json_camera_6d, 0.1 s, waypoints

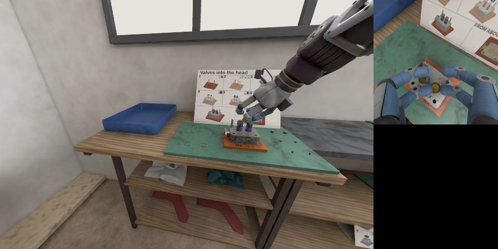R 216 -27 451, -28 52 81, 89 -18 42, 21, tips 19 -19 131, 18 18 131, -18 15 128, -18 -14 128. Base. Camera 261, 0 -92 -40
{"arm": {"position": [0.216, -0.027, 0.451], "rotation": [-0.363, -0.836, 0.412, 0.890, -0.180, 0.419], "gripper": 0.021, "thumb": [0.019, -0.019, 0.131], "index": [0.018, 0.018, 0.131], "middle": [-0.018, 0.015, 0.128], "ring": [-0.018, -0.014, 0.128]}, "base": [0.000, 0.000, 0.000]}

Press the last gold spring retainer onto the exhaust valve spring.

{"arm": {"position": [0.216, -0.027, 0.451], "rotation": [-0.360, -0.836, 0.414, 0.890, -0.176, 0.420], "gripper": 0.020, "thumb": [0.019, -0.018, 0.131], "index": [0.018, 0.018, 0.131], "middle": [-0.018, 0.018, 0.131], "ring": [-0.018, -0.018, 0.130]}, "base": [0.001, 0.000, 0.000]}
